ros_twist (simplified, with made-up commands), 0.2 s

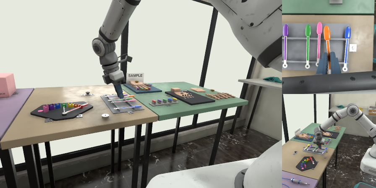R 621 178 861, 11 -33 -94, -95 -31 -1, 7. Camera -17 266 1060, 92 -27 -28, -26 -96 7

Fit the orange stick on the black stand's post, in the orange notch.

twist: {linear: {x: -0.023, y: 0.227, z: 0.067}, angular: {x: -0.03, y: 0.00, z: 1.14}}
gripper: {position: 0.000}
